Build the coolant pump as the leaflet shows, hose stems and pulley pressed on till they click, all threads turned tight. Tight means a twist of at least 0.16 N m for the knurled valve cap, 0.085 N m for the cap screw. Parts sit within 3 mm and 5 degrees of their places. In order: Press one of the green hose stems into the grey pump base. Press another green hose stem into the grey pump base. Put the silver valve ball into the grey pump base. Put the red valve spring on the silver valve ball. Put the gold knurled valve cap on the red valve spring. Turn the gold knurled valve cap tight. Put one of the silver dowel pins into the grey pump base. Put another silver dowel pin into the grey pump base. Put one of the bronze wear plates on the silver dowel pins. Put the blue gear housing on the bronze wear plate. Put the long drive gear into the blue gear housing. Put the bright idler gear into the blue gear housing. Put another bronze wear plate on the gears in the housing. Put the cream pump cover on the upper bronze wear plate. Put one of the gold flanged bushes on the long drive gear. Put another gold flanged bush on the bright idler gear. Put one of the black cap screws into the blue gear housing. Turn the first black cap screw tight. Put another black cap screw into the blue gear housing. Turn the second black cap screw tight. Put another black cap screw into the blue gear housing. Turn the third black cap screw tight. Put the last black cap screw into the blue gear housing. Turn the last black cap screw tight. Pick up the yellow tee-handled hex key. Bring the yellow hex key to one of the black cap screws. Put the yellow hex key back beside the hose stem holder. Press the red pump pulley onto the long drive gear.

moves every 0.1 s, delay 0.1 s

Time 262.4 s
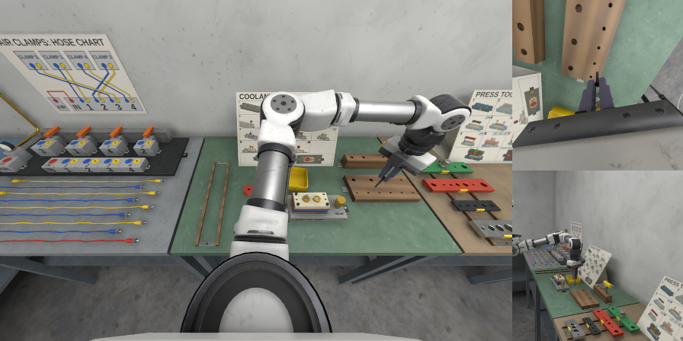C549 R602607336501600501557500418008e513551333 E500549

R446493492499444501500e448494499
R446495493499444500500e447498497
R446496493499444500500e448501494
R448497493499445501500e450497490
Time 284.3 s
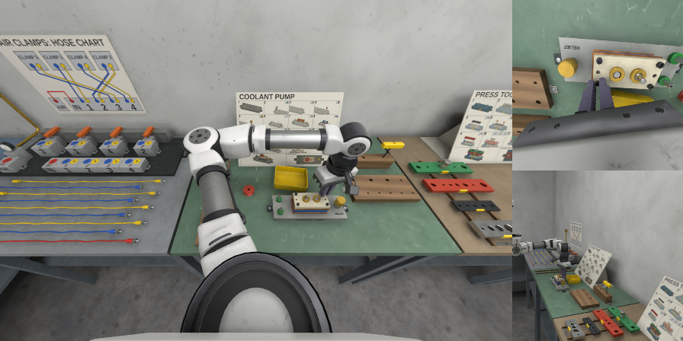C549 R559622330501600500400501493009e468572331 E500549

R500500500500559500500
R500500500500559500500e503509501
R500500500500560500500
R500500500500560500500
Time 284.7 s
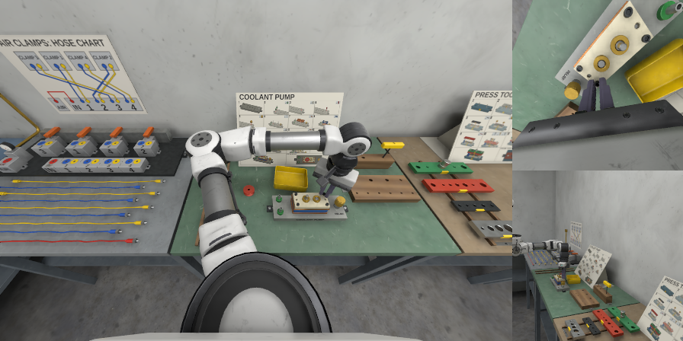C549 R559622330501600499431501573009e468575332 E500549

R500500500500557500511
R500500500500542500500
R500500500500524500500
R500500500500511500500
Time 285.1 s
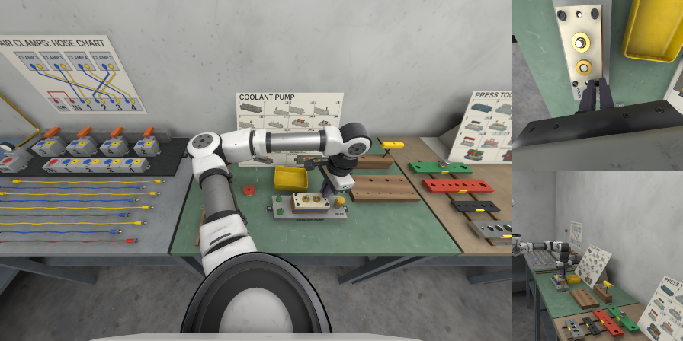C549 R559622330500600499487501599010e469576332 E500549

hold
hold
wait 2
R500500500500475500500e499502500
R500499500500451500500
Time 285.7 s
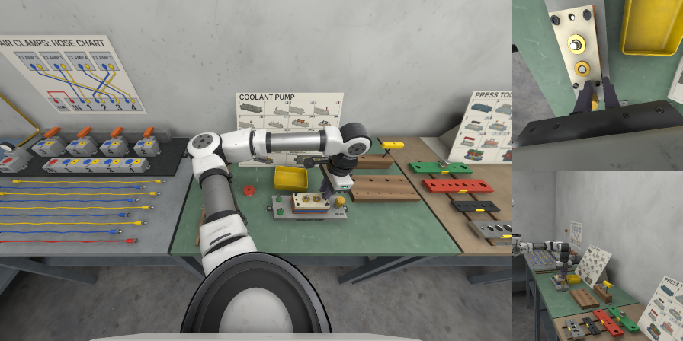C549 R559622330500600499486501599020e469576332 E500549

R500499500500442500500
R500499500500442500500
R500500500500442500500
R500500500500441500500
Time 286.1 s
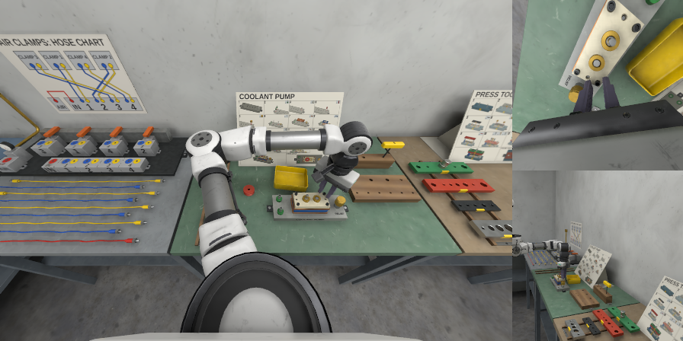C549 R559621330501600500423501563020e468574332 E500549

R500500500500441500500
R500500500500442500500e500497500
R500500500500442500500
R500500500500441500500
